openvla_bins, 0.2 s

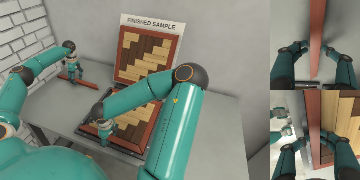R -113 215 724, 0 60 80, 38 -74 55, 24, tips 0 -21 145, 12 20 146, -12 20 146. L -379 -66 1049, -3 75 66, 38 -60 70, 38, tips 0 28 145, 12 -27 147, -12 -27 147. Base. Camera 680, 3 -75 -66

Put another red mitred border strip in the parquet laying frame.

128 128 128 128 128 128 21 128 116 133 128 138 132 128 138 132 128 129 129 128 128 128 57 128 125 129 128 133 128 128 133 128 128 128 128
